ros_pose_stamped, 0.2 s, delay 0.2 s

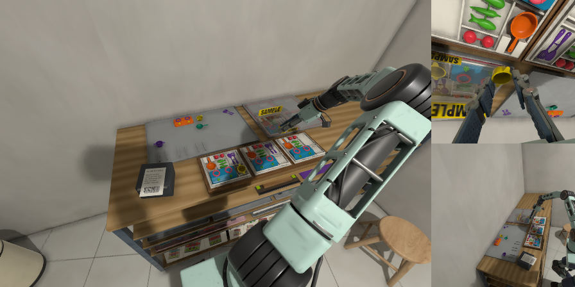R 492 -406 81, 43 31 -85, -59 81 0, 33. Base. Camera -3 108 603, 67 -23 -70, -33 -94 0
pose: {position: {x: 0.4924, y: -0.4059, z: 0.0806}, orientation: {x: -0.297, y: 0.915, z: 0.084, w: 0.260}}
gripper: {position: 0.0334}
base: {forward: 0.0000, left: 0.0000, turn_left: 0.000}

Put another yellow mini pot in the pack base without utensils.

pose: {position: {x: 0.3969, y: -0.4829, z: 0.0801}, orientation: {x: -0.291, y: 0.917, z: 0.082, w: 0.260}}
gripper: {position: 0.0278}
base: {forward: -0.0001, left: -0.0002, turn_left: 0.000}
